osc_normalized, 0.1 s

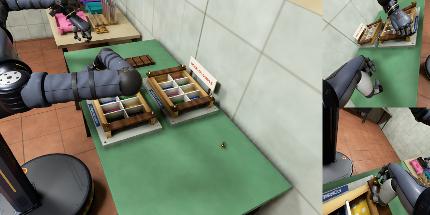R 372 10 76, 0 0 -100, -49 87 0, 13, tips 18 27 107, 17 66 107, 6 44 73, -10 40 66, -22 40 58. L 460 270 172, 0 0 -100, -57 82 -1, 12, tips 17 -28 107, 17 -67 108, 7 -44 74, -10 -40 66, -21 -39 60. Base. Camera 68 -884 801, 48 55 -68, 80 -60 9

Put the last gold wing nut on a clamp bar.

[0.010, -0.024, 0.076, 0.000, 0.000, -0.021, 0.74, 0.000, 0.000, 0.000, 0.000, 0.000, 0.000, 0.000, 0.000, 0.000, 0.000, 0.000, 0.000, 0.006, -0.001, 0.007, 0.000, 0.000, 0.000, 0.000, 0.000, 0.000, 0.75, 0.000, 0.000, 0.000, 0.000, 0.000, 0.000, 0.000, 0.000, 0.000, 0.000, 0.000, 0.000, 0.000, 0.000, 0.000, 0.000, 0.000, 0.000]
